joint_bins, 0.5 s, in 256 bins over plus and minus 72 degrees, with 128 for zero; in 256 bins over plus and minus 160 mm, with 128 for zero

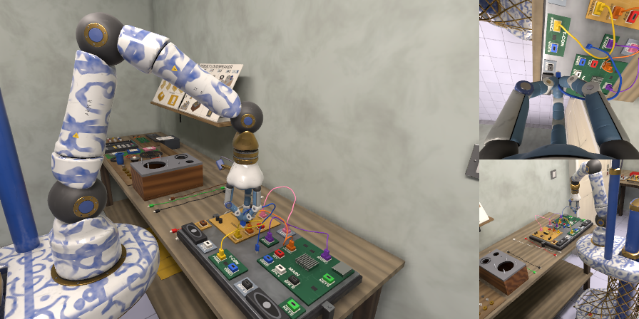R joints -7 10 -36 116 8 55 -12, 398 -163 226, 1 0 -100, 94 -35 1, 0, tips 0 -9 145, 7 4 146, -6 2 145. Torso joints 564. Base. Camera 17 -637 588, 57 75 -33, 80 -60 2

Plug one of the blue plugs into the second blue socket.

131 137 133 146 138 102 121 0 128 128 128 128 128 128 128 128 128 128 128 128 128
